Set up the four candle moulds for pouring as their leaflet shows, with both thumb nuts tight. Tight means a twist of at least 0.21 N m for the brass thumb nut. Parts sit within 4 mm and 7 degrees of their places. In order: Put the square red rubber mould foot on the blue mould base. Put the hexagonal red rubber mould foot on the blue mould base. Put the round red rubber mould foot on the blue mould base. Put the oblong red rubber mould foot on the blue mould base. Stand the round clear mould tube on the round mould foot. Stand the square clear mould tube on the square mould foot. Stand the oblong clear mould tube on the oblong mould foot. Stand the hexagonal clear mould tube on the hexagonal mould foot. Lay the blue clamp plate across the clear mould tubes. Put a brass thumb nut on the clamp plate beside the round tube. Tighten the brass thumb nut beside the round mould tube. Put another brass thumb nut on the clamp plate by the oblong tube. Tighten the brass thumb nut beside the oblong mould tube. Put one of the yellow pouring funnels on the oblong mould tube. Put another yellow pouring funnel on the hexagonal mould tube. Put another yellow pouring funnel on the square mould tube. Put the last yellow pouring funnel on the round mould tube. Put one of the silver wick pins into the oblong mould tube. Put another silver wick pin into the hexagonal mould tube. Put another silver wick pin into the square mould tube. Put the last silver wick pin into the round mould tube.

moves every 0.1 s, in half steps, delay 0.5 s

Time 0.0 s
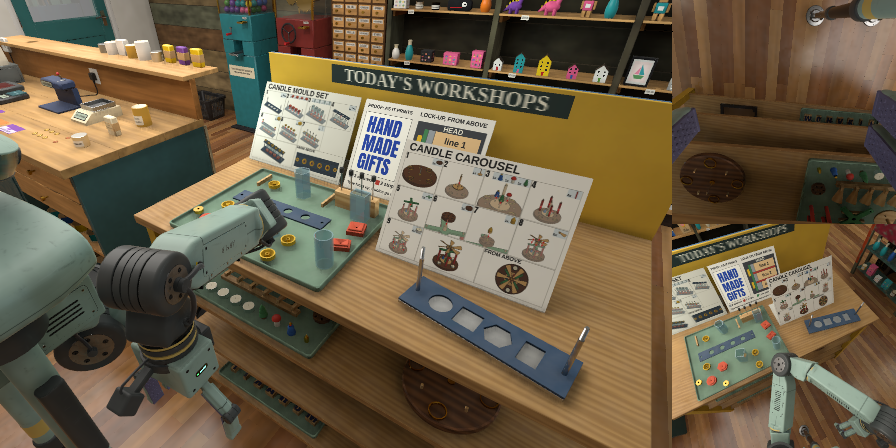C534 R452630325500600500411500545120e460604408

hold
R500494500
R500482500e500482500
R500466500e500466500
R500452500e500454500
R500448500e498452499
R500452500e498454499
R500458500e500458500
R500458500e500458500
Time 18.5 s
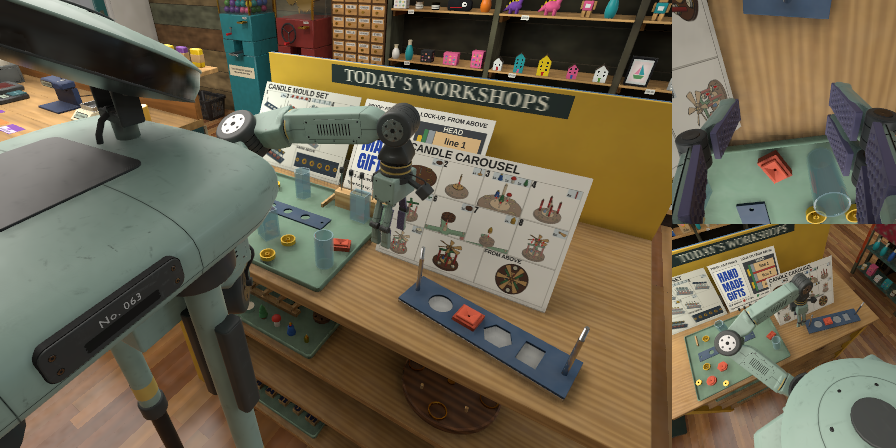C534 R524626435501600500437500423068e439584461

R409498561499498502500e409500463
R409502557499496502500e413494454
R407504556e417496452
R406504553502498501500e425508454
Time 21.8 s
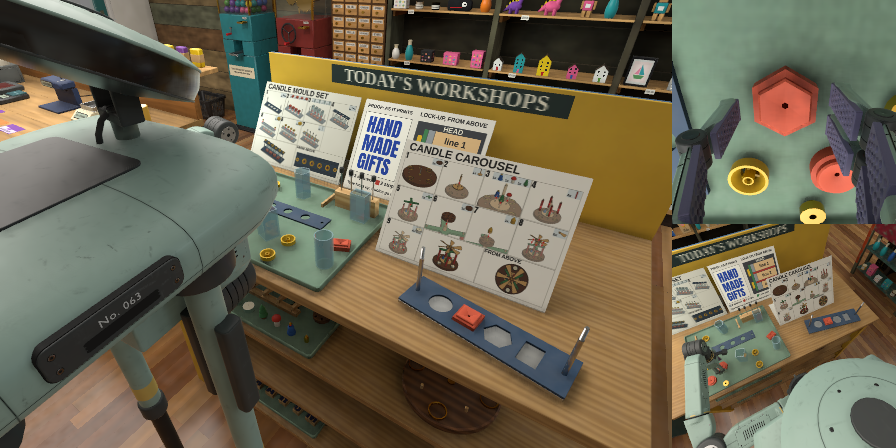C534 R422653491500600501446501416068e367603419

hold
hold
hold
hold
hold
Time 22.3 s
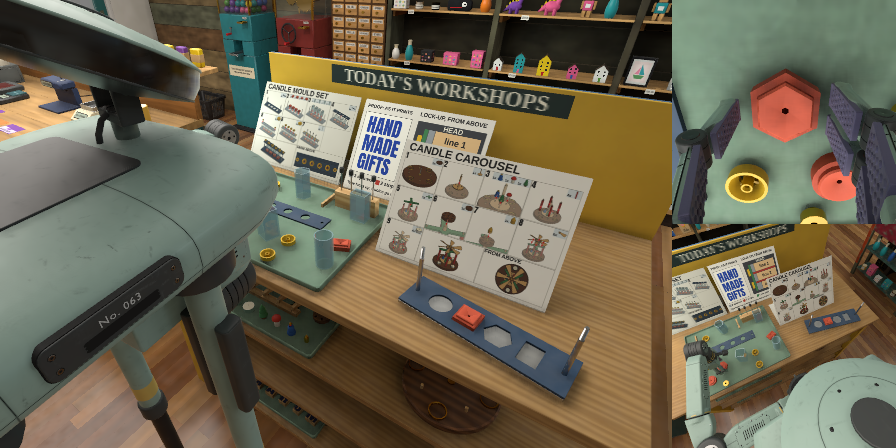C534 R422654491500600501446501416068e367603419

hold
hold
hold
hold
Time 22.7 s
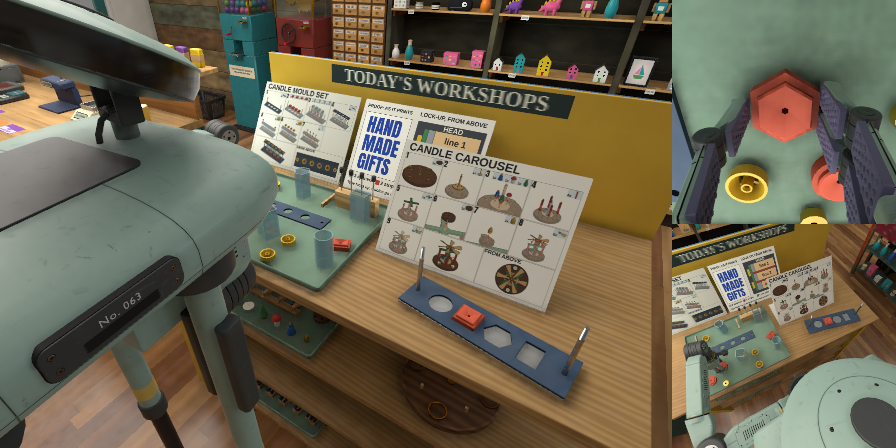C534 R422654491500600501446501416050e367603419

hold
hold
R500502500
hold
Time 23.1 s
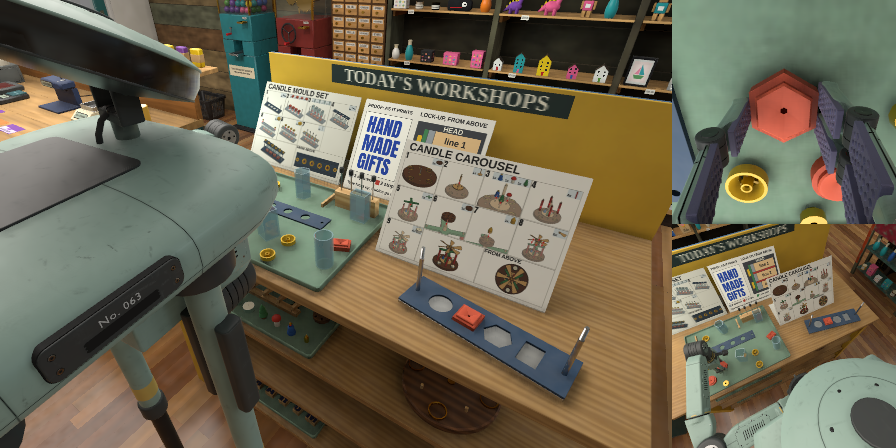C534 R422654491500600501446501416050e367603419

hold
R504484497499500502500
R509462496
R520438488
R529424482500502500500
R537410475
R544408470
R556416460498502499500
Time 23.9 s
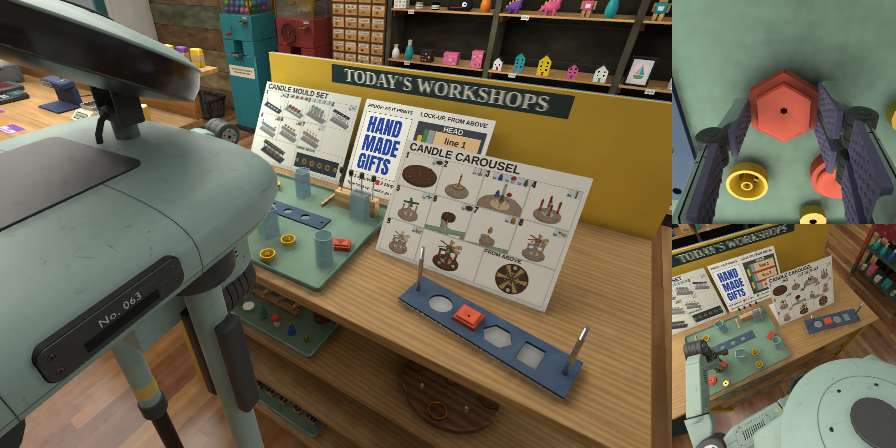C534 R424649490500600500446500416050e368601420

R567434453
R581452445498504499500
R589468439
R591478439
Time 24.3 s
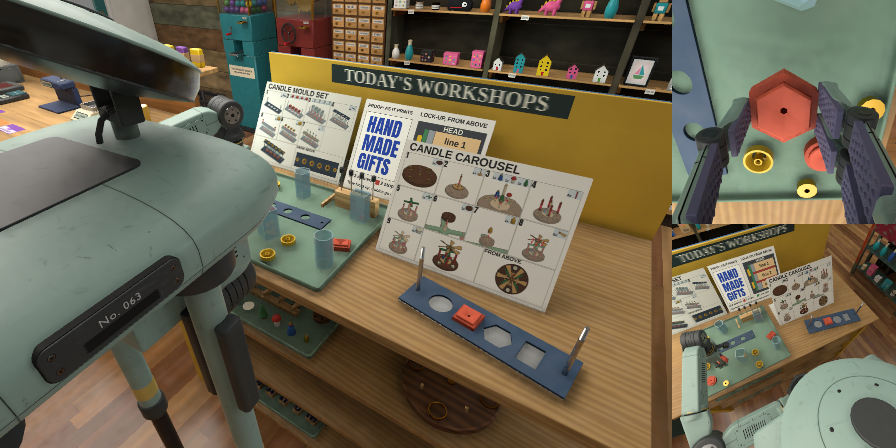C534 R431633485500600501445500416050e371591420

R594480438498502499500e535488540
R594482438498504499500e541490546
R594482438498504499500
R592482437
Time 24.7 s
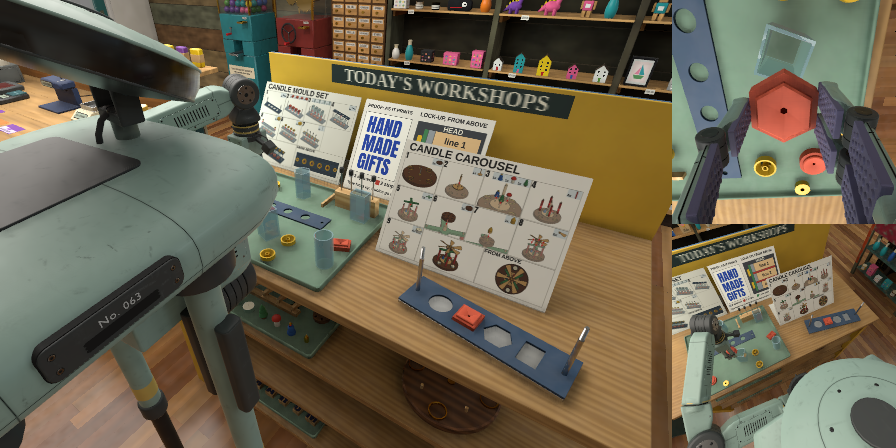C534 R447622474499600500444500417050e376583423

R595482436501502498500e561484550
R593484440501504498500e567488553
R593486440498504499500e577490554
R592486437e586494555
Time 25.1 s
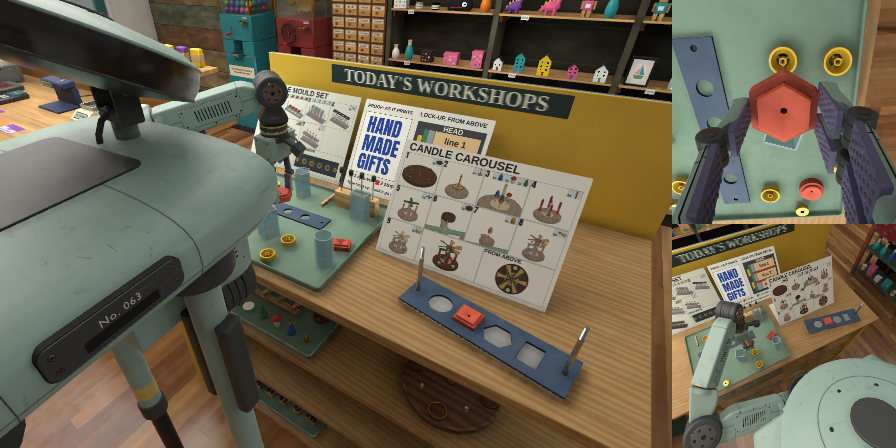C534 R466618461499600500442500419050e385579431

R592488437498502499500e595504560
R594488438499504497500e603496550
R593490440e607498541
R595492436500504500500e617506540
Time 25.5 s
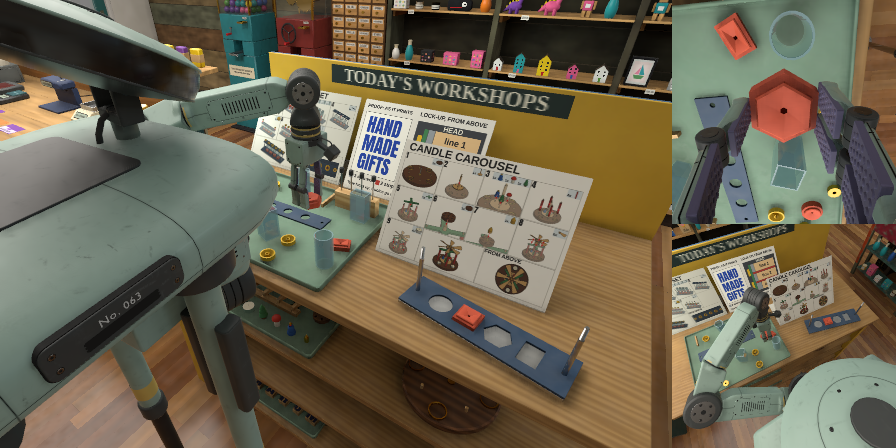C534 R486614448499600501440500420050e399574441

R594494438e621504529
R594494438e614494513
R593496435499502497500e618502506
R593500435499504497500e616502498
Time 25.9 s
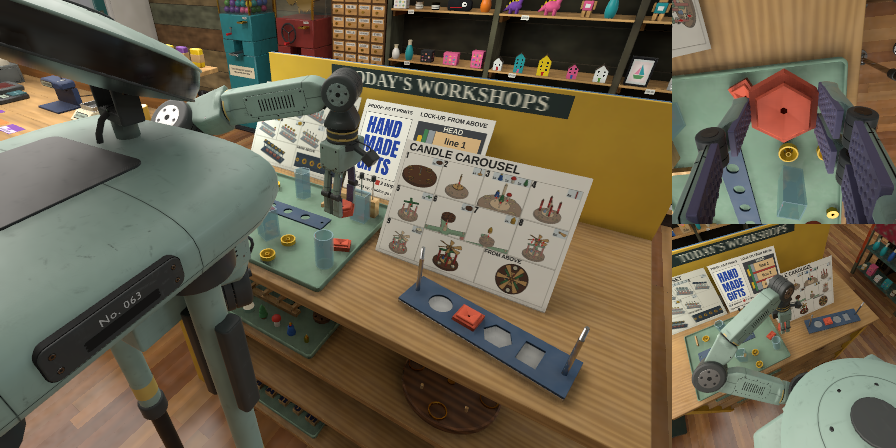C534 R506611434499600500439500421050e421573452

R593504440499504497500e614508493
R593508440e615514486
R592518437501502498500e608512478
R586538445501504498500
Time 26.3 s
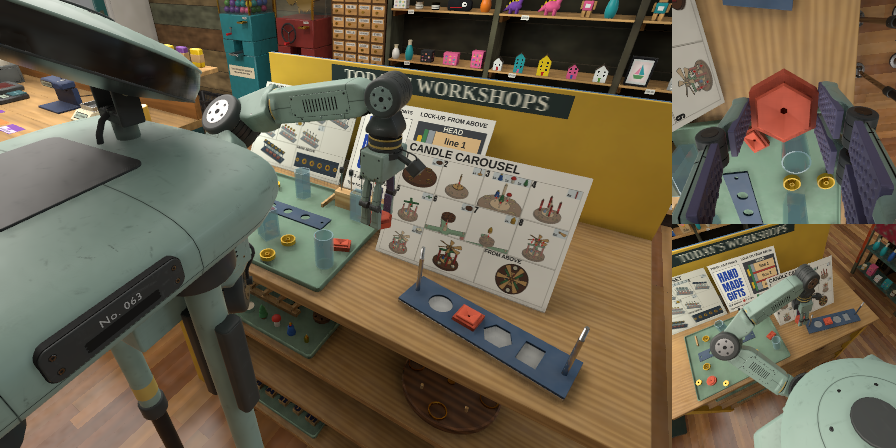C534 R526610421499600500437499422050e447573456

R581556449
R575566452499502497500
R572570453499502497500
R571574455499502497500
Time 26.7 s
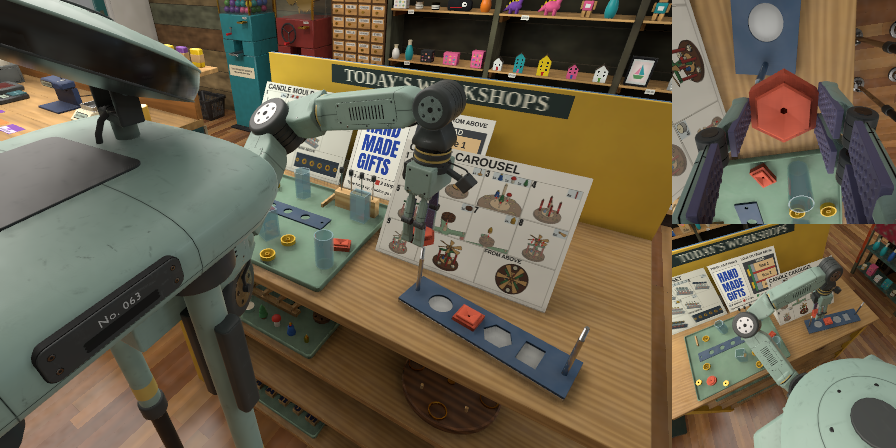C534 R546612407499600500436499423050e472575452

R571574455
R566568459499502497500
R560566462
R544560474501502498500
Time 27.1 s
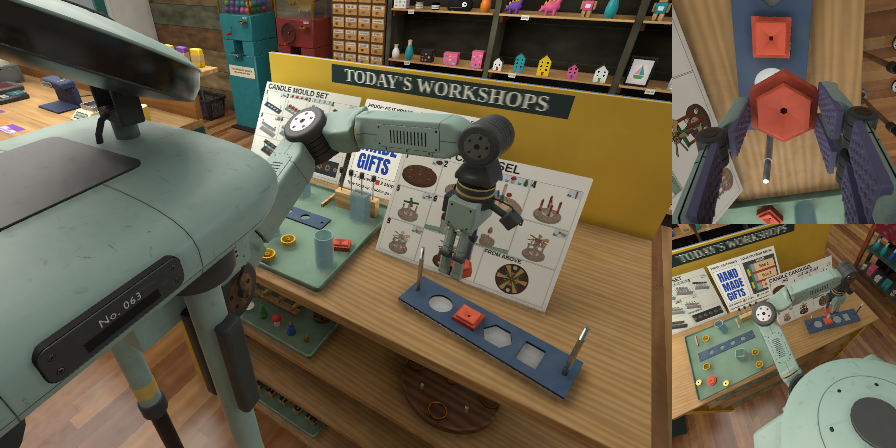C534 R562625396499600500434499425050e489579446

R528556486501502498500
R515544494
R505530498
R502514501
